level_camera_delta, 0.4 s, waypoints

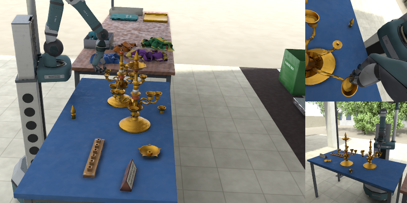R -281 753 2048, 39 87 29, -75 48 -45, 0, tips 16 39 125, 22 49 125, 4 52 125. Base. Camera 931, 2 42 91, 100 -4 0

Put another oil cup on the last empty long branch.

R502504500t505517494i498490497m500496498 B500500500
